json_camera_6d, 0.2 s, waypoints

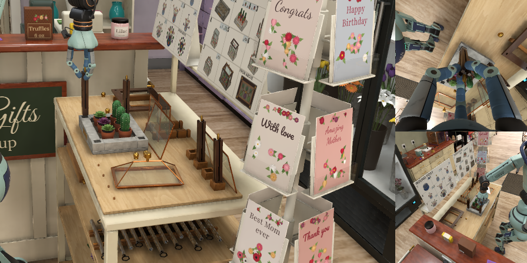R -377 -189 1883, -8 92 38, 93 -7 36, 14, tips 0 -9 146, 16 8 149, -16 8 149. Base. Camera 1617, 7 -92 -38
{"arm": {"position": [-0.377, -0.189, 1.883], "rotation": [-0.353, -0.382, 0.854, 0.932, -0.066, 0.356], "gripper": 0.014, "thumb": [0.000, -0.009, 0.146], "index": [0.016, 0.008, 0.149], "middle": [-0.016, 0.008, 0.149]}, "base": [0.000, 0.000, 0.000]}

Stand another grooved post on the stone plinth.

{"arm": {"position": [-0.378, -0.185, 1.884], "rotation": [-0.350, -0.382, 0.855, 0.933, -0.056, 0.357], "gripper": 0.001, "thumb": [0.000, -0.007, 0.145], "index": [0.006, 0.005, 0.145], "middle": [-0.007, 0.005, 0.145]}, "base": [0.000, 0.000, -0.001]}
